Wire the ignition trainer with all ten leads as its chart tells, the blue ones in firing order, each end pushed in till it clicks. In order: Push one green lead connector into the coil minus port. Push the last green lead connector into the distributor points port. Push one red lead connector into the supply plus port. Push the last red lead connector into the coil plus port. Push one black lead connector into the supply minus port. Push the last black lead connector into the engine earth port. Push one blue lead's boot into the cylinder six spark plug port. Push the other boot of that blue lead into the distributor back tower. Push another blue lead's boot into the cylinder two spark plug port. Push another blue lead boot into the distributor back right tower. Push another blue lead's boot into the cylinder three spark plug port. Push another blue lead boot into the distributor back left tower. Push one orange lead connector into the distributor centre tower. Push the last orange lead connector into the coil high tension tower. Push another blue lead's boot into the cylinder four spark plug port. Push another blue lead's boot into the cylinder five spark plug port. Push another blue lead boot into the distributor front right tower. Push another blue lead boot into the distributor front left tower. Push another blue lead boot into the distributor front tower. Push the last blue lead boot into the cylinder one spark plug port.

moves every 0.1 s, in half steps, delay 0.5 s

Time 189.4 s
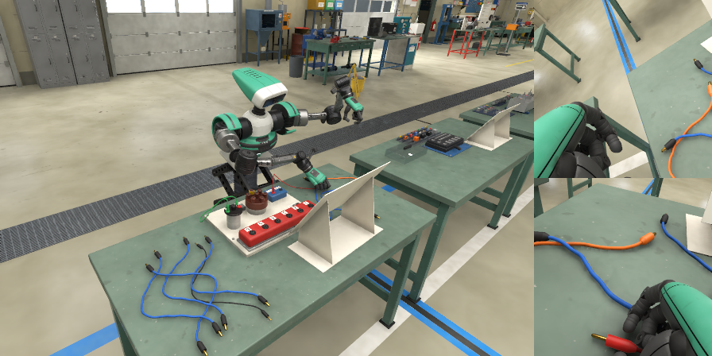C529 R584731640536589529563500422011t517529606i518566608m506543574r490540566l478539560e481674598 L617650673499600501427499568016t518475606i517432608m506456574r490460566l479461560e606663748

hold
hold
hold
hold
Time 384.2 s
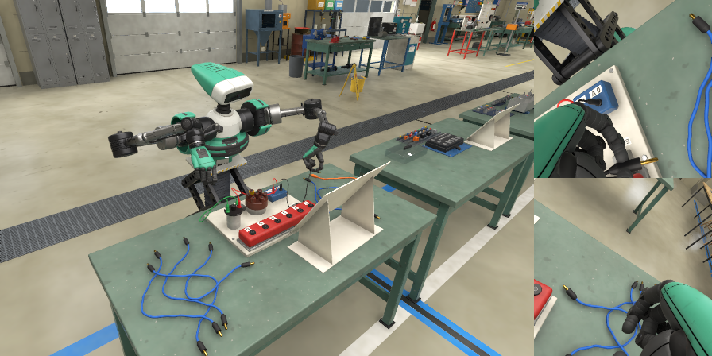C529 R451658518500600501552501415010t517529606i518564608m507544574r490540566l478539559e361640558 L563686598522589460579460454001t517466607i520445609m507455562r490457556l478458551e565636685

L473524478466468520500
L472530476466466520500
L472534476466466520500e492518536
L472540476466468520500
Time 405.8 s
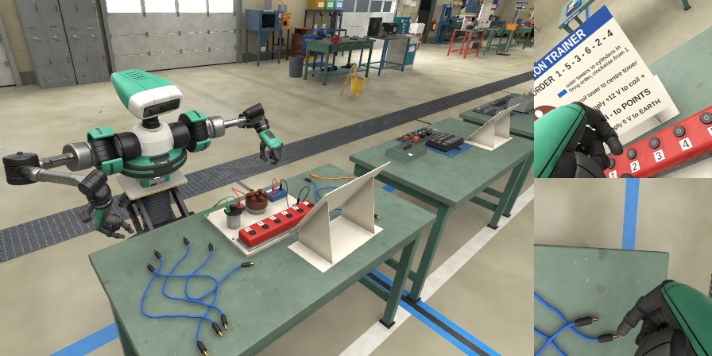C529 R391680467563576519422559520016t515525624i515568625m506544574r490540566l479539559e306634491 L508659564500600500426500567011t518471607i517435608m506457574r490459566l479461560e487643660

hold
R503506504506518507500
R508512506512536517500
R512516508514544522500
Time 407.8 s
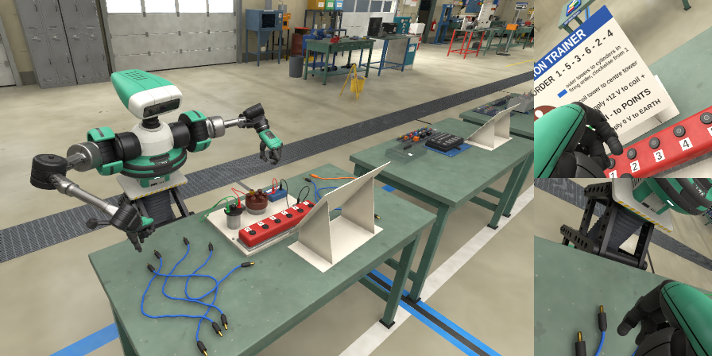C529 R399696472503600505496495600016t515525624i515568625m506544574r490540566l479539559e333634485 L508659564500600500426500567011t518471607i517435608m506457574r490459566l479461560e487643660

R514526502511536534500
R515528505509536533500
R515530505509534533500
R514534502511534534500e532542502
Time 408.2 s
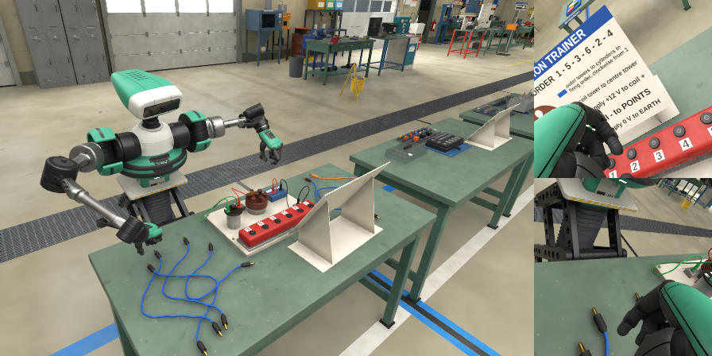C529 R402701474482597516526489596016t515525624i515568625m506544574r490540566l479539559e341636484 L508659564500600500426500567011t518471607i517435608m506457574r490459566l479461560e487643660

R514540502511532534500e531548504
R512546503508526526500
R509548504505518518500
R505542503502508510500
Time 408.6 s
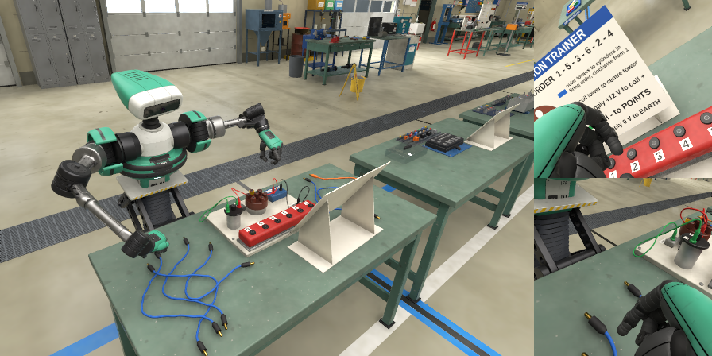C529 R404707475464588531553492584016t515525624i515568625m506544574r490540566l479539559e349641485 L508659564500600500426500567011t518471607i517435608m506457574r490459566l479461560e487643660

R504534502
R502518501
hold
hold
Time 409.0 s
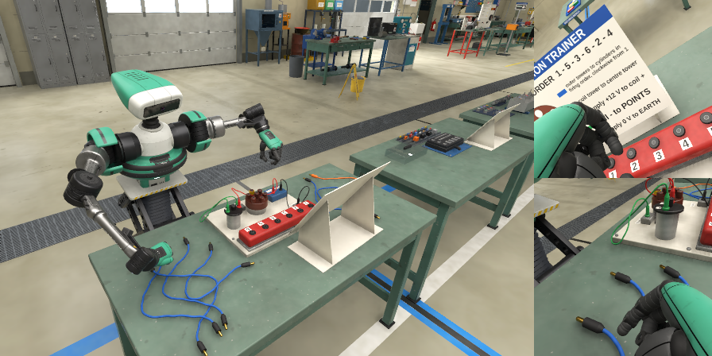C529 R407716476455577545569499572016t515525624i515568625m506544574r490540566l479539559e355650485 L508659564500600500426500567011t518471607i517435608m506457574r490459566l479461560e487643660

hold
R497502501500502500500
R495504502
R491506500500504500500
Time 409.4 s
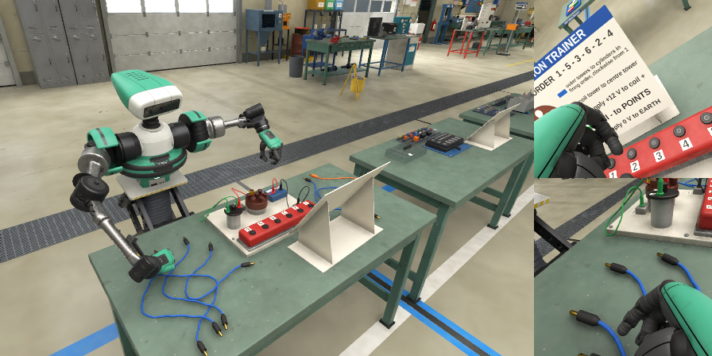C529 R407721477454577545570500572016t515525624i515568625m506544574r490540566l479539559e358654486 L508659564500600500426500567011t518471607i517435608m506457574r490459566l479461560e487643660

R491506500
R493506501500504500500
R492508503500504500500
R492508503500504500500
R493508501
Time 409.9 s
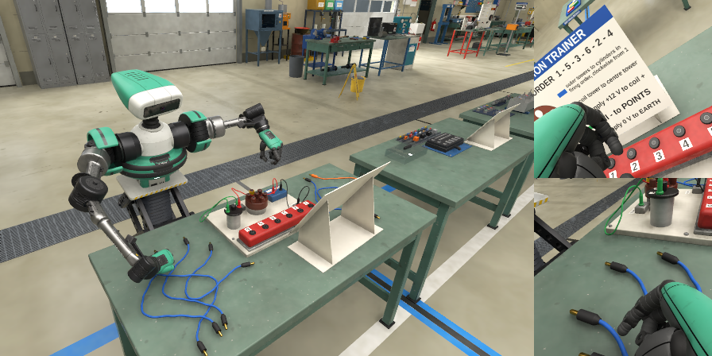C529 R406721477454576546571500571016t515525624i515568625m506544574r490540566l479539559e357654486 L508659564500600500426500567011t518471607i517435608m506457574r490459566l479461560e487643660

R493508501500502500500
R493508501500504500500
R493508501
R494508499e488510501
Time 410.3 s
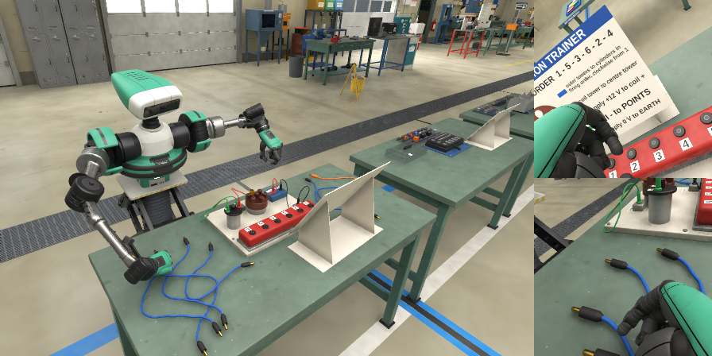C529 R404723477456576547573500568016t515525624i515568625m506544574r490540566l479539559e353654485 L508659564500600500426500567011t518471607i517435608m506457574r490459566l479461560e487643660

R496510500500502500500
R497510501
R499510502
R500510500
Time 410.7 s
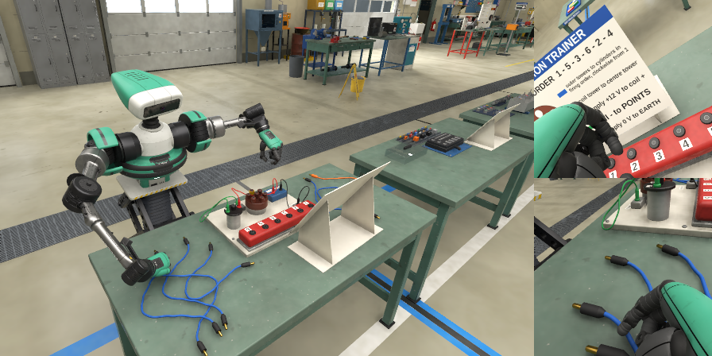C529 R403725477457576548574500567016t515525624i515568625m506544574r490540566l479539559e352654485 L508659564500600500426500567011t518471607i517435608m506457574r490459566l479461560e487643660

R500510500
R500510500
R500510500
R500498500
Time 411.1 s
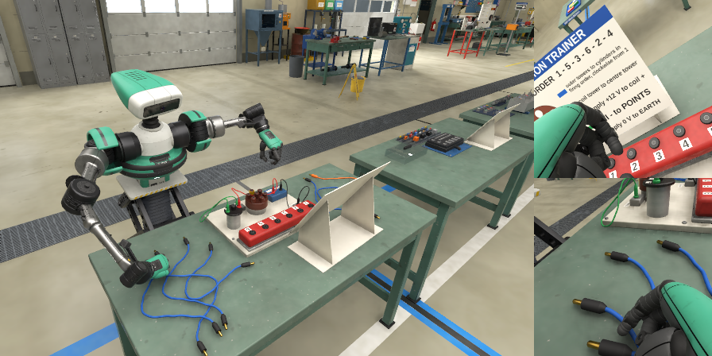C529 R402727478457576548575500566016t515525624i515568625m506544574r490540566l479539559e351656485 L508659564500600500426500567011t518471607i517435608m506457574r490459566l479461560e487643660

hold
hold
hold
hold
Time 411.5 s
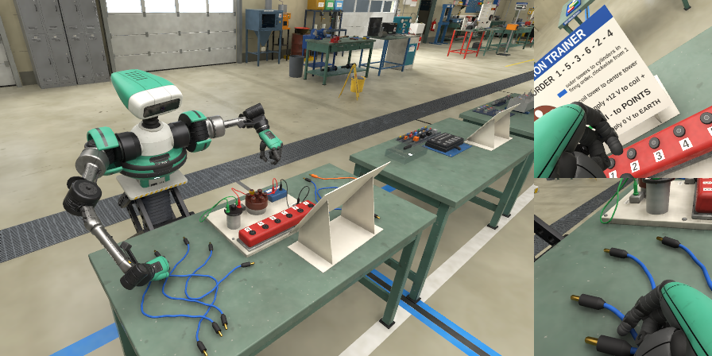C529 R403729477457576548575500566016t516525624i515568625m506544574r490540566l479539559e352657485 L508659564500600500426500567011t518471607i517435608m506457574r490459566l479461560e487643660

hold
hold
R500502500
Rt500503500i500498500
R499502502t500505500i500496500
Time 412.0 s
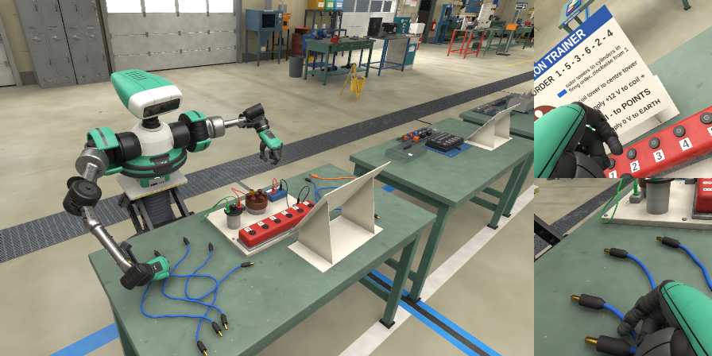C529 R402729477457576548575500566016t515525624i515568625m506544574r490540566l479539559e352657485 L508659564500600500426500567011t518471607i517435608m506457574r490459566l479461560e487643660

hold
Rt499504500i500496500
Rt499504500i500496500
Rt499504500i500496500
Rt499504500i501495500
Rt499505500i501495500
Rt499501500i500499500
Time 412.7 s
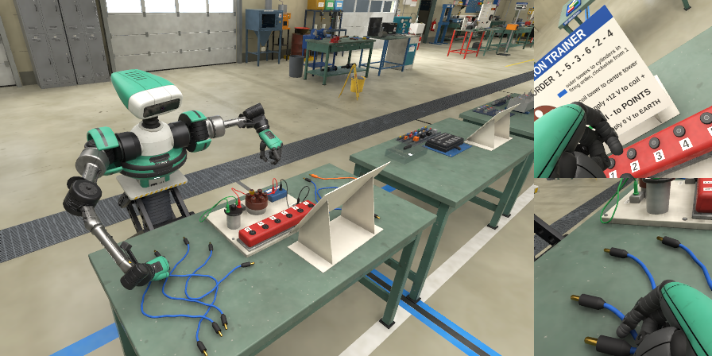C529 R402729478457576548575500566010t516529624i515565625m506544574r490540566l479539559e352657485 L508659564500600500426500567011t518471607i517435608m506457574r490459566l479461560e487643660

Rt499510497i501491497m500500499r500500499l500500499
Rt500517494i502483494m500500497r500500497l500500497
Rt501523491i504478491l501500497
Rm500500497r500500497
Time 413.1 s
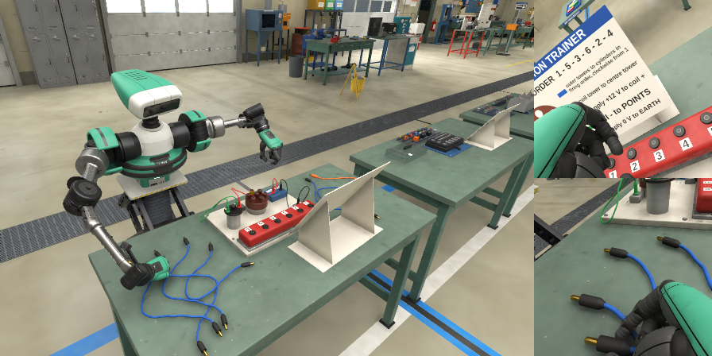C529 R402729477457576548575500566005t516532625i516561626m506544574r490540566l479539559e352657485 L508659564500600500426500567011t518471607i517435608m506457574r490459566l479461560e487643660

Rt500518493i502482493m500500497r500500497l501501498
Rt500512497i498488496m500500497l501501498
Rt500514496i499486495m500500497r500500497l500500498
Rt499510497i501490497m500500497r500500497l500500498
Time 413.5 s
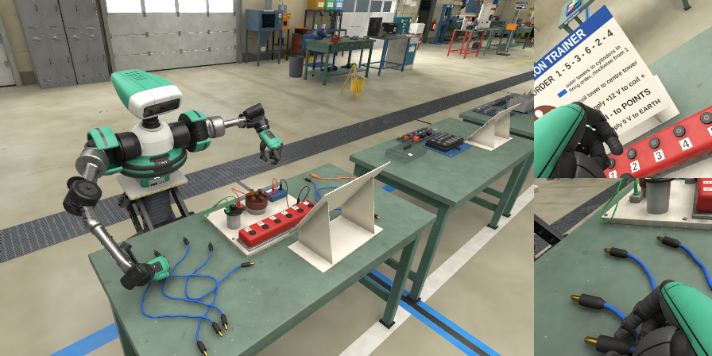C529 R402729478457576548575500566003t516534624i516559625m506544572r490540564l478539558e352657485 L508659564500600500426500567011t518471607i517435608m506457574r490459566l479461560e487643660

Rt499511496i501489496
Rt499506498i500493498m500500501r500501500l501500500
Rt499498499i500502499m500501503r500501503l500500503
Rt499492500i500508500m500500505r500499504l500499504
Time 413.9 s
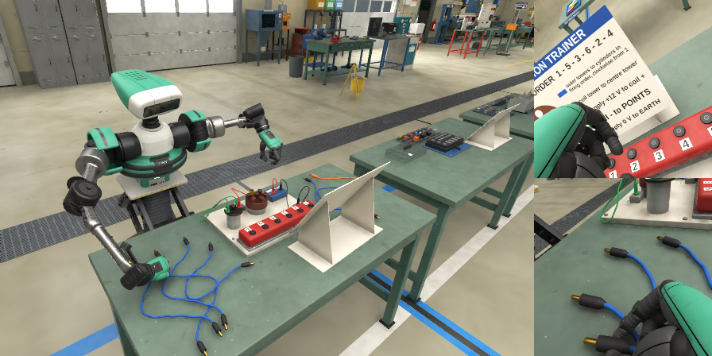C529 R402729478457576548575500566003t516534624i516560626m507544568r490540561l479540555e352657485 L508659564500600500426500567011t518471607i517435608m506457574r490459566l479461560e487643660

Rt499492500i500509500r500498504
Rt498491500i499508500r500499503
Rt498493500i499506500m500500502l500500502
hold
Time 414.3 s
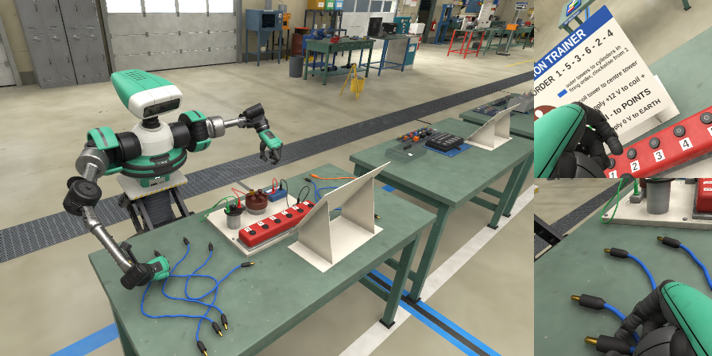C529 R402729478457576548575500566003t516534624i516560626m507544567r490540559l479540554e352657485 L508659564500600500426500567011t518471607i517435608m506457574r490459566l479461560e487643660

Rm500500502r500501501
Rt499505500i500497500
Rt500513498i501488498m500500498r500501499l501501499
Rt501521495i502480495m500500497r500500497l501500497
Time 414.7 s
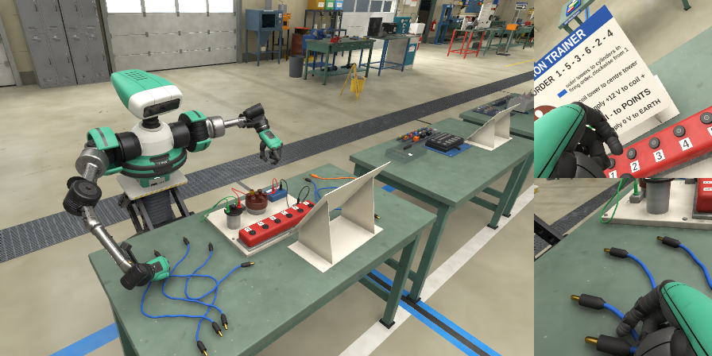C529 R402729478457576548575500566015t516526624i515568625m507544571r490539564l479539557e352657485 L508659564500600500426500567011t518471607i517435608m506457574r490459566l479461560e487643660

Rt501519495i502483495m500500497l501500497
Rt499491502i499508502m499500502r500500502l500500502
Rt499488502i499510502m499500502l500500502
Rt499487502i499511502r499500503
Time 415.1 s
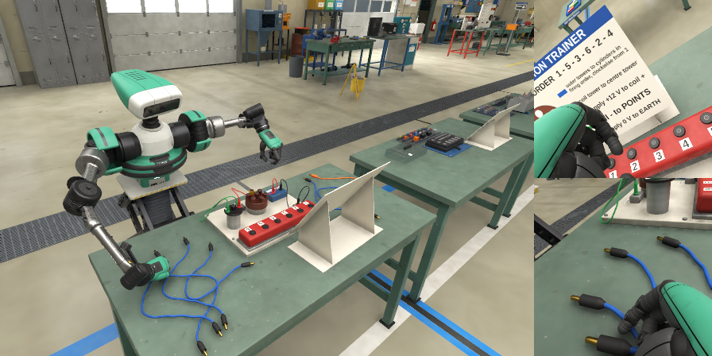C529 R402729477457576548575500566016t516525624i515569625m507544573r490540565l478539559e352657485 L508659564500600500426500567011t518471607i517435608m506457574r490459566l479461560e487643660

Rt498490501i499508501m500500502r499500502l500500501
Rt498493501r500500501
hold
R498504499t498498500
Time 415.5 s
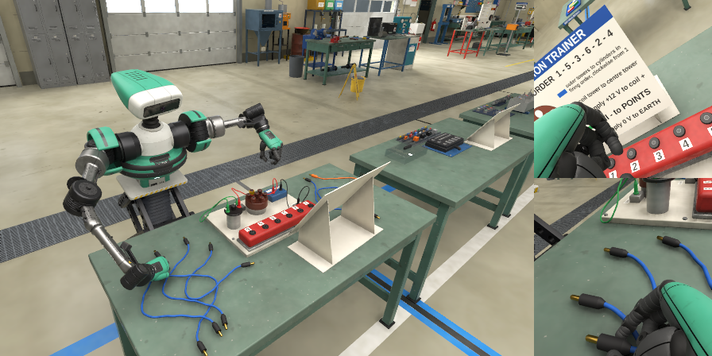C529 R402729478457576548575500566006t516532623i515563625m506544572r491540564l479539558e352657485 L508659564500600500426500567011t518471607i517435608m506457574r490459566l479461560e487643660

Rt499506500i500494500
Rt499507500
Ri500492499
Rt499507499i500492499
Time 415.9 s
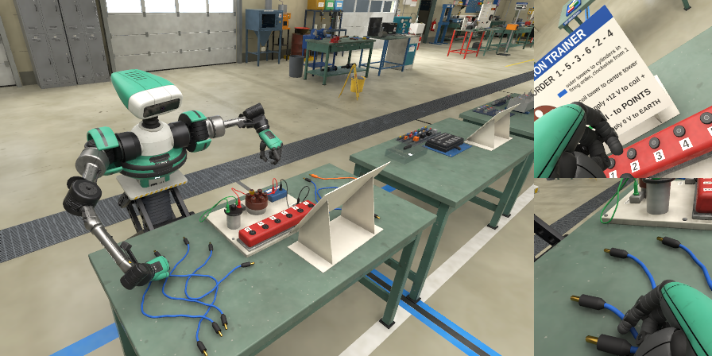C529 R402729478457576548575500566021t516521625i515571626m506544574r490540567l479539559e352657485 L508659564500600500426500567011t518471607i517435608m506457574r490459566l479461560e487643660

R500504500t498507499i500493499
Rt498506499i500495500
Rt498504500i500495500
Rt499504500i501495500
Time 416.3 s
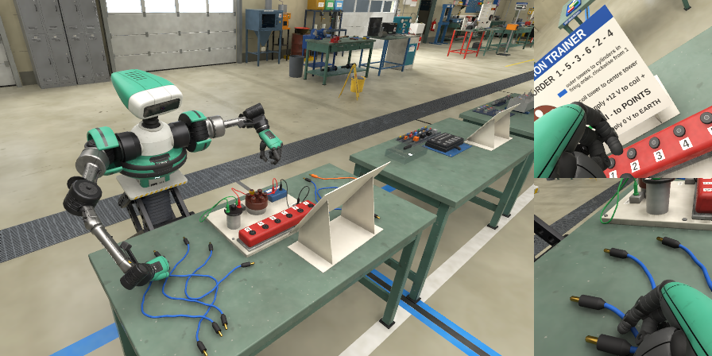C529 R402729477457576548575500566016t516525625i515568626m506544574r490540567l479539559e352657485 L508659564500600500426500567011t518471607i517435608m506457574r490459566l479461560e487643660

Rt499501500i500498500
Rt499510497i501490497m500500499r500500498l500500499
Rt500518494i503482493m500500497r500500497l500500497
Rt501523491i504477490
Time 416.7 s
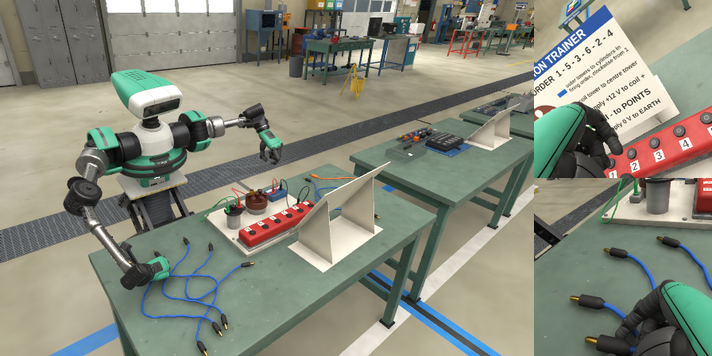C529 R403729477457576548575500566006t516531624i515561626m506544574r490540567l479539559e352657485 L508659564500600500426500567011t518471607i517435608m506457574r490459566l479461560e487643660

Rm500500497r500500497l501501497
Rt501522492m500500497r500500497l501501498
Rm500500497l501501498
Rm500500497r500500497l500500498
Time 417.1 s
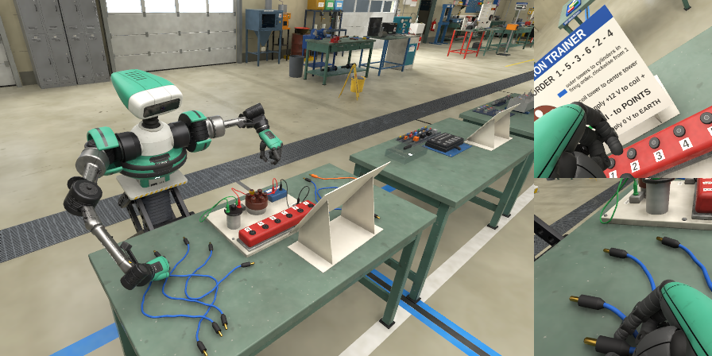C529 R403729477457576548575500566004t516533625i516559626m506544574r490540566l479539559e352657485 L508659564500600500426500567011t518471607i517435608m506457574r490459566l479461560e487643660

hold
Rm500500497r500500497l500500498
Rt501520493i498480492m500500497l500501498
Rt500519493i497481492m500500497r500501497
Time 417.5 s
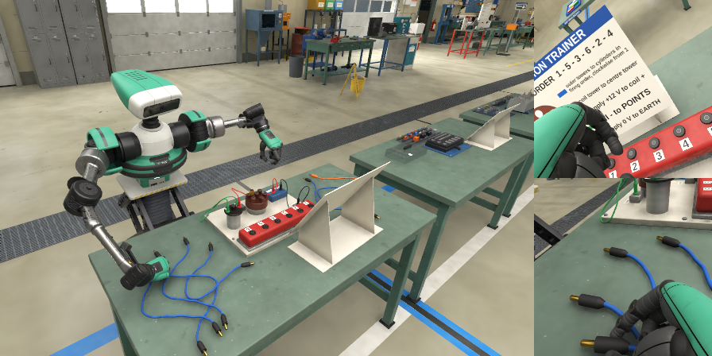C529 R403729477457576548575500566002t517534624i521558626m506544570r490540562l479540555e352657485 L508659564500600500426500567011t518471607i517435608m506457574r490459566l479461560e487643660

Rt500518494i498482493m500500497l500501498
Rt500517494i501482493m500501498
Ri503483494r499501499
hold
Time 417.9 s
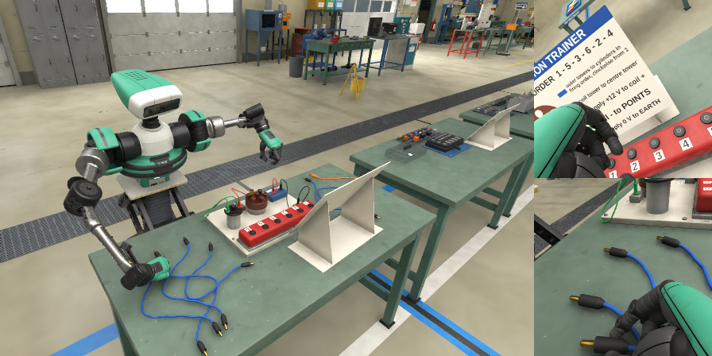C529 R403729477457576548575500566003t517534624i521558626m506544566r490540559l479541553e352657485 L508659564500600500426500567011t518471607i517435608m506457574r490459566l479461560e487643660

Rt500517495i503484494r499501499
Rr500501499
hold
hold
hold
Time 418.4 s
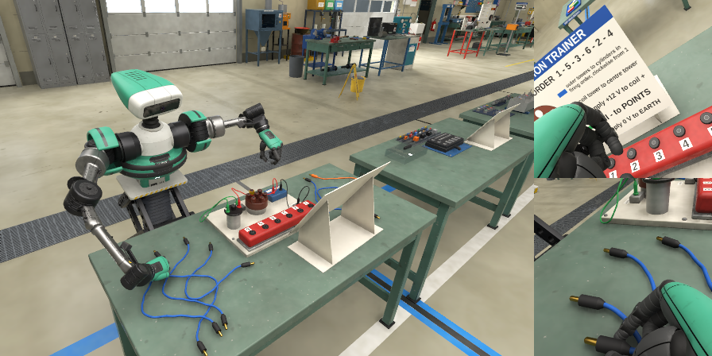C529 R403729477457576548575500566003t516533624i516558626m506545563r490542557l478542551e352657485 L508659564500600500426500567011t518471607i517435608m506457574r490459566l479461560e487643660

hold
hold
hold
Rr500501500
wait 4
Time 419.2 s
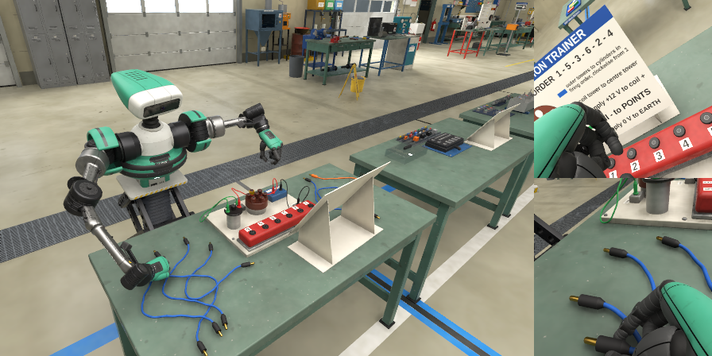C529 R403729477457576548575500566003t517534625i516559626m506545563r490543556l478542551e352657485 L508659564500600500426500567011t518471607i517435608m506457574r490459566l479461560e487643660

R493478506
R490450511500504500500
R493418510500508500500
R494400508502514501500t501514495i502486495
R501394503504522502500t500513496i501487496
R508396497507528503500t501514495i502486495
R515406492511536505500t500513496i502487495
R517416488514542507500t500511497i502488496
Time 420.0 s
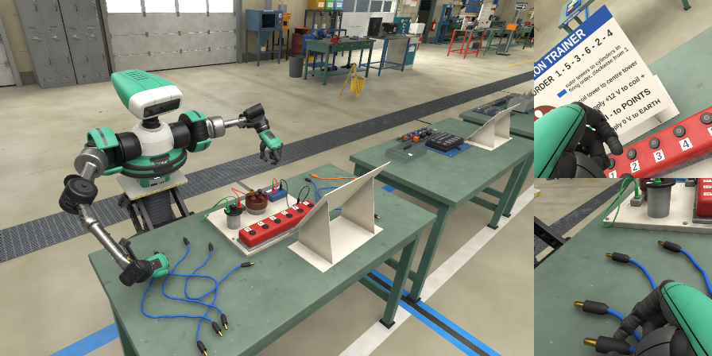C529 R402722479458576549576500565004t516533625i516559626m506545563r490543556l478542551e345651484 L508659564500600500426500567011t518471607i517435608m506457574r490459566l479461560e487643660

R518426486516544508500t500508498i501491497e470476503
R518434486519544507500m500500501l500500501
R517440488522546506500r500499501
R515446487522546504500
